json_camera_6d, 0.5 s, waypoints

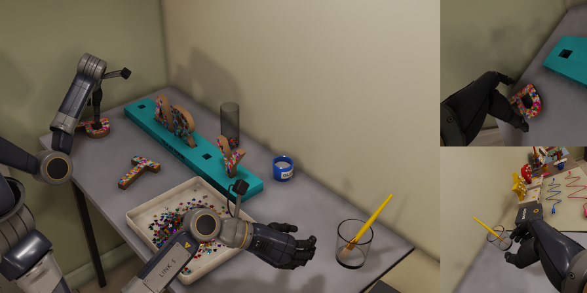R 179 196 1085, 65 0 76, 68 45 -58, 32, tips 15 23 124, 21 71 125, 4 70 125, -12 71 122, -28 73 109. L -406 -115 1593, -10 83 55, 35 55 -76, 96, tips 15 12 123, 23 -101 126, 6 -106 125, -10 -40 66, -22 -40 59. Base. Camera 926, -2 -80 -59
{"right": {"position": [0.179, 0.196, 1.085], "rotation": [0.345, -0.891, -0.295, 0.678, 0.454, -0.578], "gripper": 0.032, "thumb": [0.015, 0.023, 0.124], "index": [0.021, 0.071, 0.125], "middle": [0.004, 0.070, 0.125], "ring": [-0.012, 0.071, 0.122], "little": [-0.028, 0.073, 0.109]}, "left": {"position": [-0.406, -0.115, 1.593], "rotation": [0.932, -0.117, 0.342, 0.348, 0.551, -0.759], "gripper": 0.096, "thumb": [0.015, 0.012, 0.123], "index": [0.023, -0.101, 0.126], "middle": [0.006, -0.106, 0.125], "ring": [-0.010, -0.040, 0.066], "little": [-0.022, -0.040, 0.059]}, "base": [0.000, 0.000, 0.000]}

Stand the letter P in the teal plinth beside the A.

{"right": {"position": [0.179, 0.196, 1.085], "rotation": [0.344, -0.891, -0.295, 0.678, 0.453, -0.579], "gripper": 0.033, "thumb": [0.015, 0.023, 0.124], "index": [0.021, 0.071, 0.125], "middle": [0.004, 0.070, 0.125], "ring": [-0.012, 0.071, 0.121], "little": [-0.027, 0.072, 0.110]}, "left": {"position": [-0.405, -0.066, 1.630], "rotation": [0.935, -0.106, 0.339, 0.340, 0.548, -0.764], "gripper": 0.096, "thumb": [0.015, 0.012, 0.123], "index": [0.024, -0.106, 0.124], "middle": [0.006, -0.106, 0.125], "ring": [-0.010, -0.040, 0.066], "little": [-0.022, -0.040, 0.059]}, "base": [0.000, 0.000, 0.000]}
